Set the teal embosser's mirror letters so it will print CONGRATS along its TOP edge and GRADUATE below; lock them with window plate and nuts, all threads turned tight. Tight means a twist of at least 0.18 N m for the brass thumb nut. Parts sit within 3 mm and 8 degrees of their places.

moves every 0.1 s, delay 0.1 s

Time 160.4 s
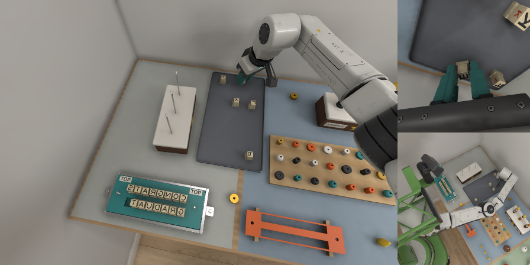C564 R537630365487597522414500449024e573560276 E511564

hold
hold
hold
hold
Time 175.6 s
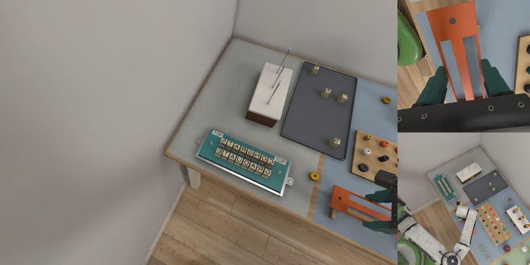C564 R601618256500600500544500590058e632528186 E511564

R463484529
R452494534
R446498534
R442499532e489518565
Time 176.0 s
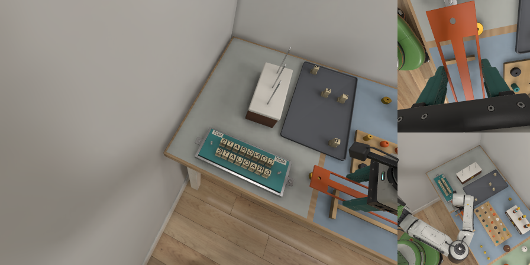C564 R582614269500600500544500590058e632530208 E511564

R440499530
R439500528
R439500526
R439500525
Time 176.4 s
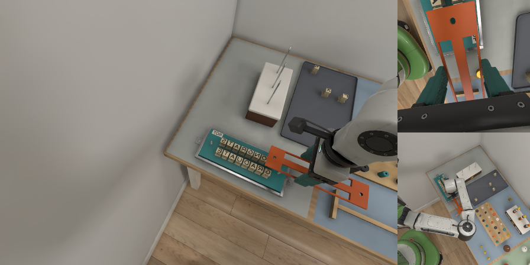C564 R556614281500600500544500590058e623536236 E511564

R439500525
R441501525e459514553
R446504524
R458513518
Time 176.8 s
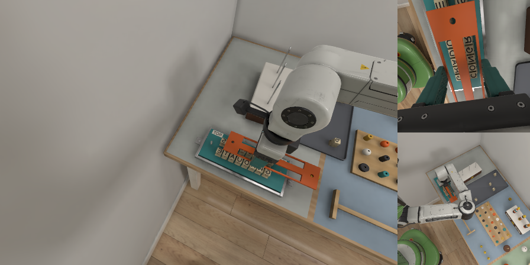C564 R531614292500600499544500590058e606542260 E511564

R472521512
R487521505
R496516502
R500509500
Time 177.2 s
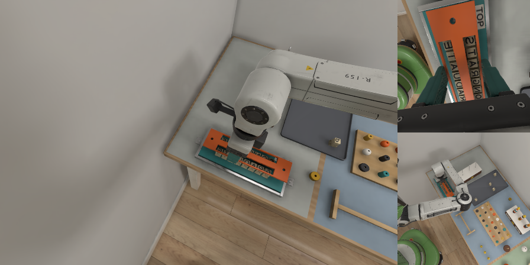C564 R524622295500600500544500590058e599547265 E511564

hold
hold
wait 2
R501500500
R501501500
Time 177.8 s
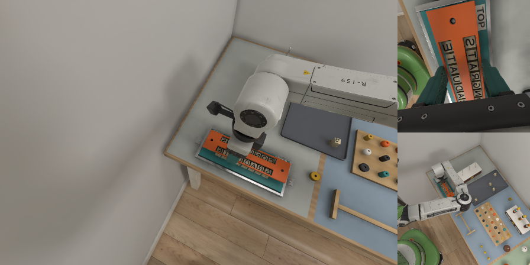C564 R524623295500600500544500590058e599547265 E511564

R501502500
R500502500
R500501500
R500500500
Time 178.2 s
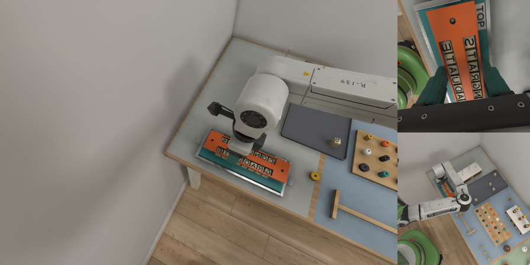C564 R524624295500600500544500590058e599548264 E511564

hold
hold
R500501499
R499501498
hold
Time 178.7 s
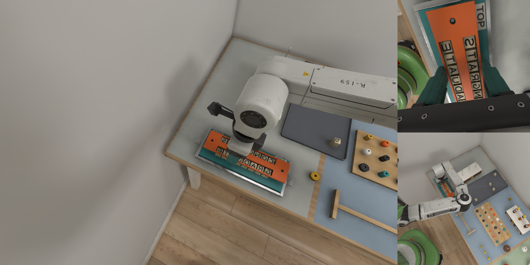C564 R524624295500600500544500590058e599548265 E511564

R500501500
hold
R500502500
R501502500
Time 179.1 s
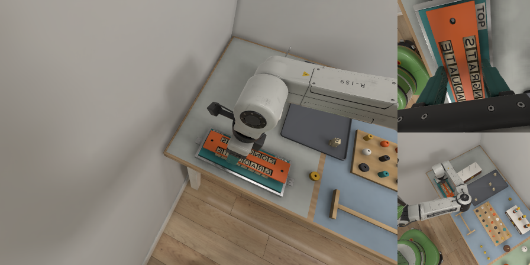C564 R524624295500600500544500590058e599548265 E511564

R501503499
hold
R500503499
R500503500
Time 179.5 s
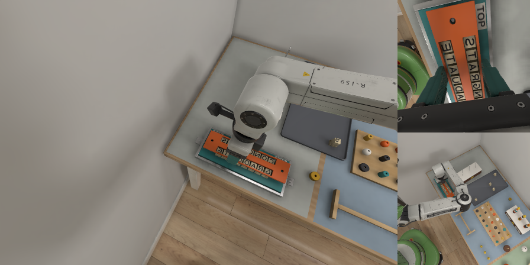C564 R524624295500600500544500590058e599548265 E511564

R499503500
R499504500
hold
R500505500
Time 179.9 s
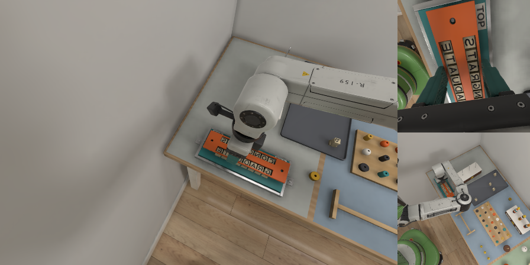C564 R524624295500600500544500590058e598548265 E511564

R500506500
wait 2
R500503499
R500500499
R500498500
R500496500
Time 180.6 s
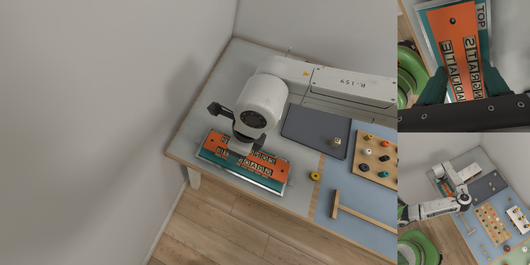C564 R524624295500600500544500590058e599547265 E511564

R500495500
hold
hold
hold
R500502500
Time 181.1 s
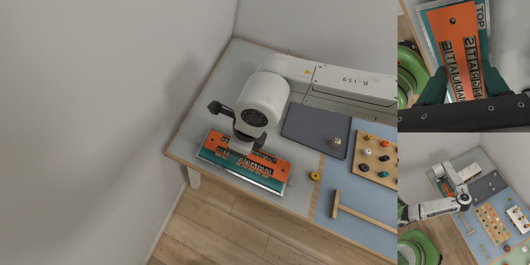C564 R524623295500600500544500590058e599547265 E511564

R500503499
R500503499
R500502500
R500501501
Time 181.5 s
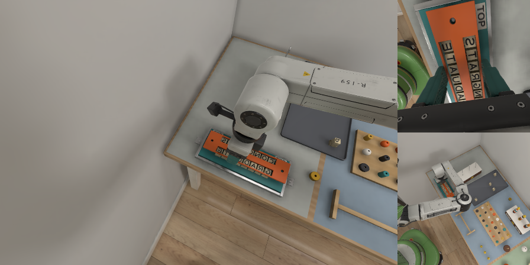C564 R524624295500600500544500590058e599547265 E511564

R500500501
hold
R500500500
R499500498
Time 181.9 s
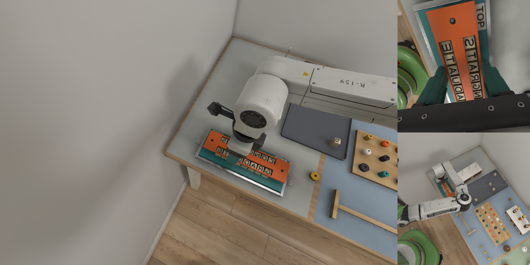C564 R524625295500600500544500590058e599548265 E511564

hold
hold
R500500500
R500501500
hold
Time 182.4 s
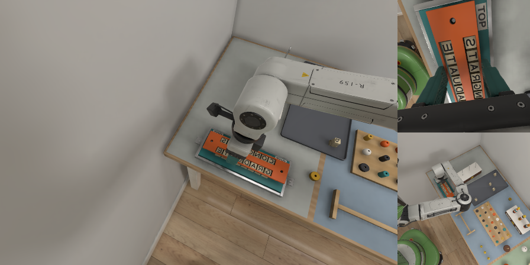C564 R524625295500600500544500590058e598548265 E511564

R501501500
R502500500
R501500500
hold
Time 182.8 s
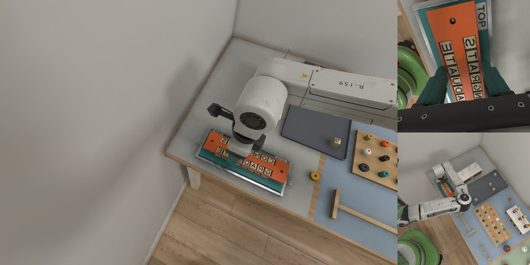C564 R524625295500600500544500590058e599548264 E511564

R499500500
R498500500
hold
R500500500
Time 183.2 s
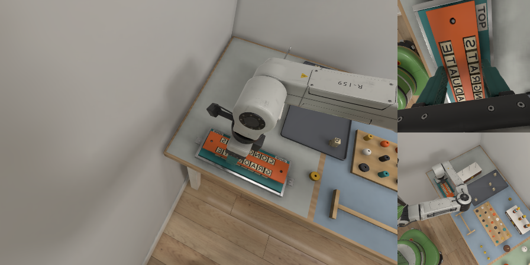C564 R523625295500600500544500590058e598548265 E511564

R501501500
R501502500
hold
hold
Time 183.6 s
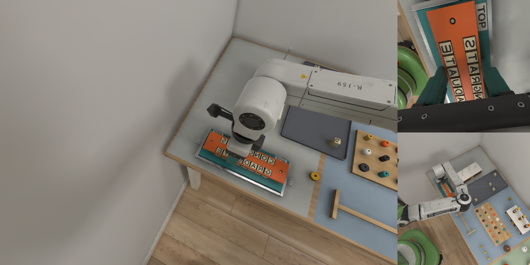C564 R524626295500600500544500590058e598548265 E511564

R500500499
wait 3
R500496500
R500493500
R500493500
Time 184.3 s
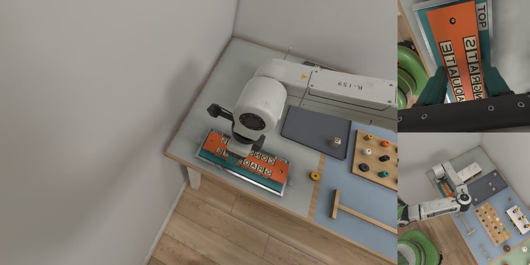C564 R524625295500600500544500590058e598548265 E511564

R500494500
R500496500
hold
R500499500
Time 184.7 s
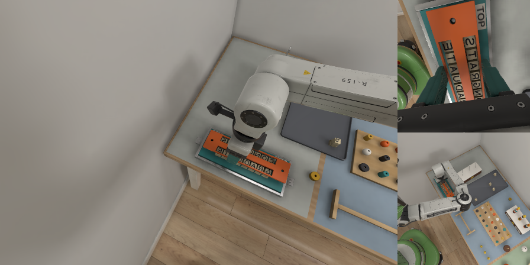C564 R524623295500600500544500590058e599547265 E511564

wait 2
R500500500
R500502500
hold
R500502500
R501501501
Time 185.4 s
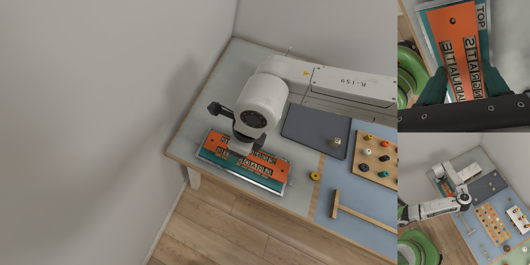C564 R524624295500600500544500590058e599547265 E511564

hold
hold
R500500500
R499500499
